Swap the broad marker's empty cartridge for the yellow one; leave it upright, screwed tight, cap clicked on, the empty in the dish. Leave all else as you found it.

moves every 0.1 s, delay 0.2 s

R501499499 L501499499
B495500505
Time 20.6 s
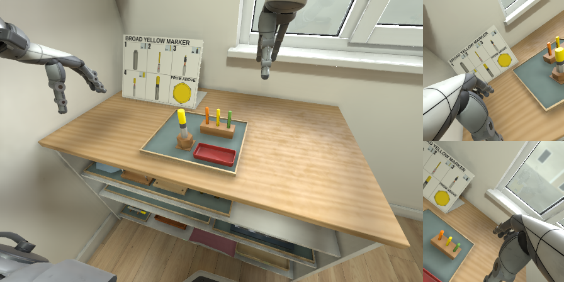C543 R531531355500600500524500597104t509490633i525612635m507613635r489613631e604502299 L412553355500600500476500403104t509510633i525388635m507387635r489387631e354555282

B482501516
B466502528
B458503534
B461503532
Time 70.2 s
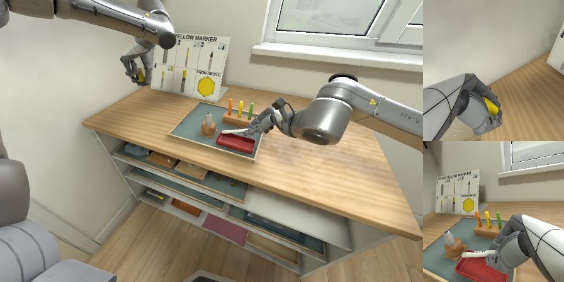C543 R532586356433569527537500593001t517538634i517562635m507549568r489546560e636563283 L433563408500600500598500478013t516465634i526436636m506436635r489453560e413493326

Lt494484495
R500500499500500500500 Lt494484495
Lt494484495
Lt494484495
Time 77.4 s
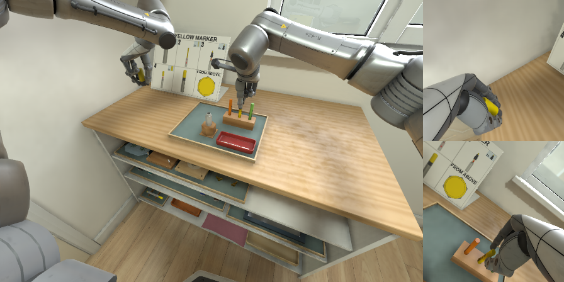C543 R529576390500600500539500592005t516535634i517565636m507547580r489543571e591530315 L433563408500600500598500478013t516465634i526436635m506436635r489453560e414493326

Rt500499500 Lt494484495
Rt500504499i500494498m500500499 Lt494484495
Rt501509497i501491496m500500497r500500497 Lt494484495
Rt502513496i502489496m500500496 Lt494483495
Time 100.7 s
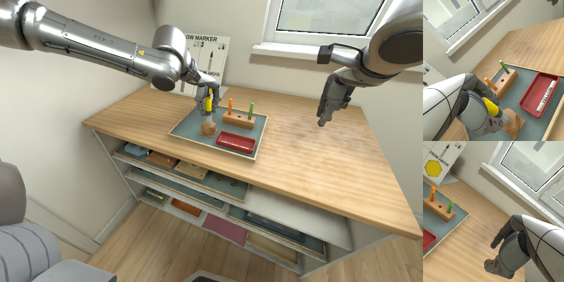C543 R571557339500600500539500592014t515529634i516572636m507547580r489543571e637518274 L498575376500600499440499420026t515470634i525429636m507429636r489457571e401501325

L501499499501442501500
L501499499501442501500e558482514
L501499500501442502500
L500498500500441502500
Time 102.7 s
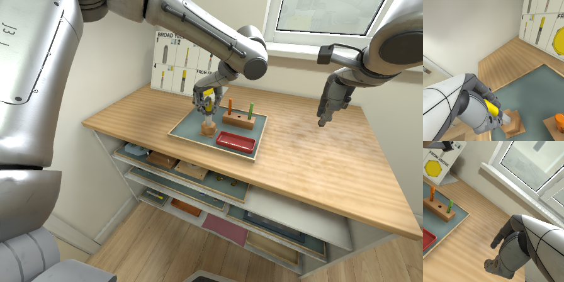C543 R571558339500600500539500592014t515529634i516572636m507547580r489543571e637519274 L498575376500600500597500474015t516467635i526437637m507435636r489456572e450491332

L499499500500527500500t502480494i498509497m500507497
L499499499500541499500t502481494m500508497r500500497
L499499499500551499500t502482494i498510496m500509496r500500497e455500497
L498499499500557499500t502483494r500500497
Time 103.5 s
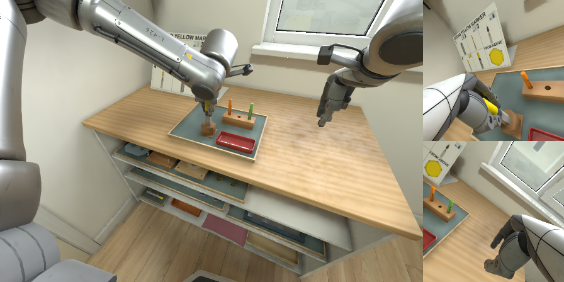C543 R571558339500600500539500592014t515529634i516572636m507547580r489543571e637519274 L498576376499600499515499401013t516465634i526437636m507435635r489456564e420493330

L498499499500558498500t502482494e454518488
L498499499500553498500t502482494r500499498
L498499499500547498500t502482494
L499499500499543498500t502482494r500499499
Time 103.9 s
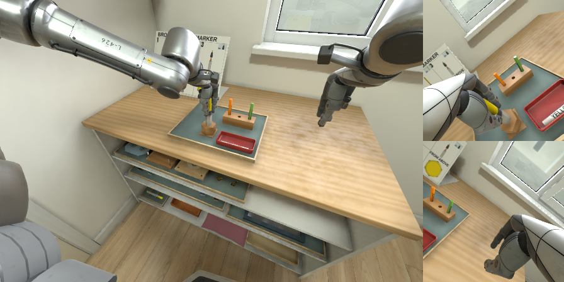C543 R571557339500600500539500592014t515529634i516572636m507547580r489543571e637519274 L498576376498600500440499420012t516465634i526437635m507435635r489455561e403499325

L499499501500541499500t502482494r500499499e496514506
L500499501500540499500t502482494e495533516
L499499500499543499500t502482494e497549524
L499499499498549500500t502482494
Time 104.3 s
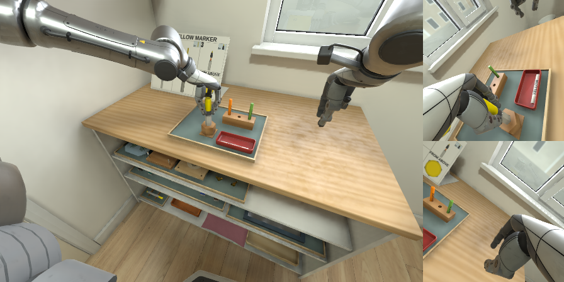C543 R571558339500600500539500592014t515529634i516572636m507547580r489543571e637519275 L498576376499600501405499467012t516465634i526437635m507435635r489454560e399505327

L500499499499555500500t502482494
L501499499499559499500t502482494
L500499499498559500500t502482494e547528530
L500499499498559501500t502482494
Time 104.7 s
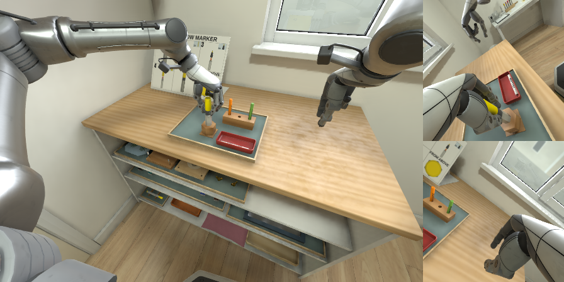C543 R571558339500600500539500592014t515529634i516572636m507547580r489543571e637518274 L497576376500600502408499540012t516464634i526437635m507435635r489454560e406522337

L501499498499556501500t502482494e556515522
L501500498499547501500t502482494e550505515
L500499499499534501500t502482494
L500498499499518502500t502482494
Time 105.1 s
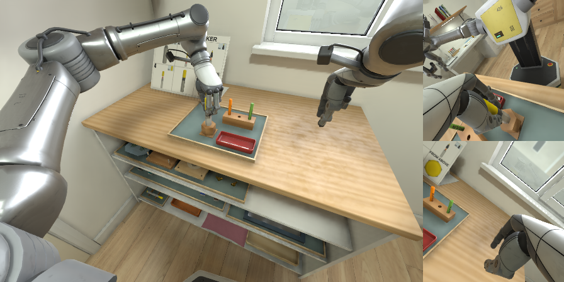C543 R571558339500600500539500592014t515529634i516572636m507547580r489543571e637518274 L497576376501600501461500592012t516464634i526437635m507435635r489454560e424527345

L500499499t502482494
L500499499500501501500t502482494
Lt502482494
L500499499500499500500t501489497i499505498m499505498
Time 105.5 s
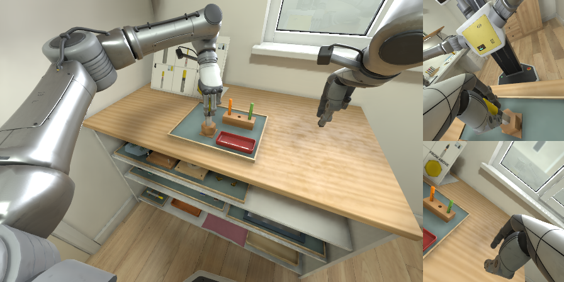C543 R571558339500600500539500592014t515529634i516572636m507547580r489543571e637518274 L497576376500600500476500597012t516464634i526437635m507435635r489454560e430528347

L500499499500498500500t500498500i500501500m500501500
L499499499500496500500t500501500i500499500m500499500
L499499499500495500500e499497499
L499499499500490500500t500500499i500499500m500499500
L500499498500480500500t500501500m500499500
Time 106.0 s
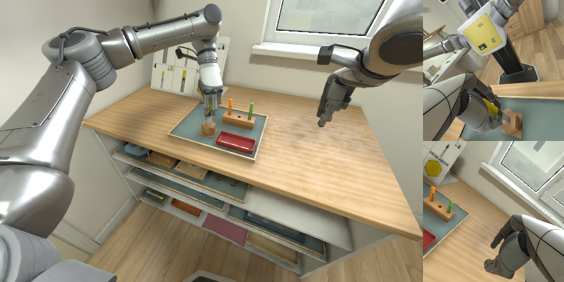C543 R571558339500600500539500592014t515529634i516572636m507547580r489543571e637519274 L497576376500600500472500596015t516466635i527436636m507434636r489454560e428527346

L499499498500467500500t499504500i500496500m500496500
L499499499500454500500t499505499i499492499m500494499r500502504e459490485
L499499499501446499500t500503500i499494500m500496500r500503507
L499498498501442499500i499497500m500499500r500503507
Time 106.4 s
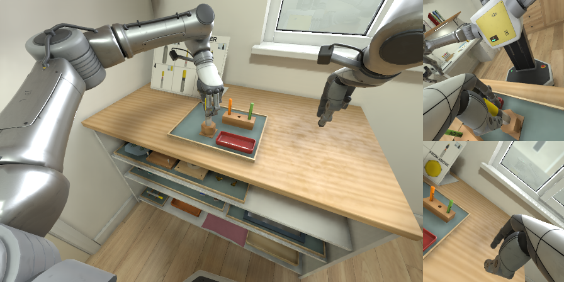C543 R571558339500600500539500592014t515529634i516572636m507547580r489543571e637518274 L497576376499600500441500581021t515469634i527433636m507431635r489454560e418524343

L499498498501443498500r500501506e458477473
L500499499501445498500t500499500r500500505
L500499499501448499500
L500499499501453499500e492464477
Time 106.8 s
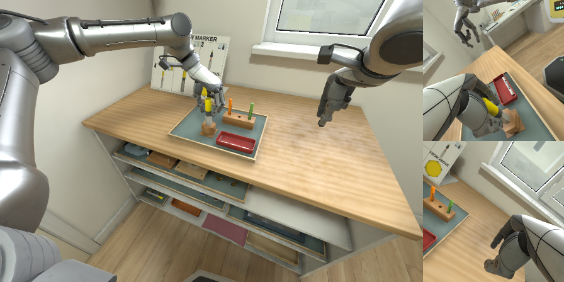C543 R571558339500600500539500592014t515529634i516572636m507547580r489543571e637519274 L497576376499600500401499515026t515471634i526428636m507428635r489457569e401515332

L500498498501457498500
L501498497501458499500
L501499497501456499500
L501499499502454500500
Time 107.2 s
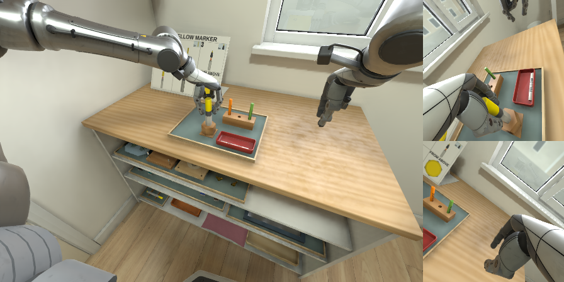C543 R571558339500600500539500592014t515529634i516572636m507547580r489543571e637519274 L497576376499600499412499452026t515470634i526428636m507429635r489457571e399502325

L501499500502451500500
L501499500501446500500
L501498500501443500500
L501498499501442501500e556483514
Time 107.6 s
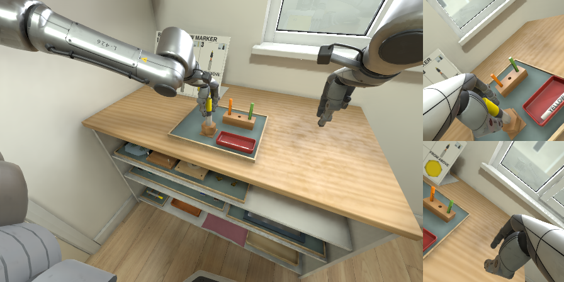C543 R571557339500600500539500592014t515529634i516572636m507547580r489543571e637519274 L498576376500600499461499408026t515470634i526428636m507429635r489457571e406500328

L501499499501441502500
L500499499501441502500e565486510
L500498499500442502500
L499498499500442502500
